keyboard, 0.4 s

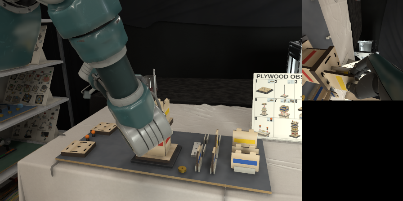R -25 259 826, 71 68 -20, 31 -4 95, 1, tips 15 38 124, 24 54 126, 6 55 125, -10 43 56, -22 41 51. Base. Camera 498, -1 29 96, 100 5 0

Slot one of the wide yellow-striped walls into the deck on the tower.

> f6 w1 x1 index -1 -1 -1 little 0 1 0
